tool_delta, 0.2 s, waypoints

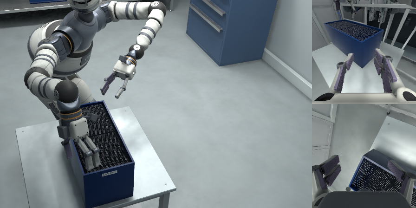R -178 864 822, 19 93 -33, -69 36 63, 120. L -127 907 1266, -41 37 -84, -90 -2 43, 56. Camera 1733, 4 60 80, 100 -6 0

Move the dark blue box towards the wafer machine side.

R505493506500506496500 L502502512501499501499
